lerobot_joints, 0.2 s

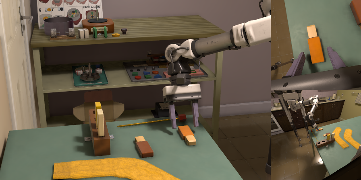R joints -73 104 107 119 105 88 42, 643 226 871, 0 47 -88, 100 0 0, 59. Torso joints 642. Base. Camera 984 1383 1445, -15 -92 -36, -99 17 -2
{"j1.pos": -72.9, "j2.pos": 104.4, "j3.pos": 107.5, "j4.pos": 119.4, "j5.pos": 105.4, "j6.pos": 88.1, "j7.pos": 42.5, "grip.pos": 53, "t1.pos": 641.6, "forward.pos": 0.0, "left.pos": 0.0, "turn_left.pos": 0.0}

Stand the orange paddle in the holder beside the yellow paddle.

{"j1.pos": -72.7, "j2.pos": 103.4, "j3.pos": 109.0, "j4.pos": 118.7, "j5.pos": 106.9, "j6.pos": 87.2, "j7.pos": 42.3, "grip.pos": 38, "t1.pos": 641.7, "forward.pos": 0.2, "left.pos": 0.2, "turn_left.pos": 0.0}
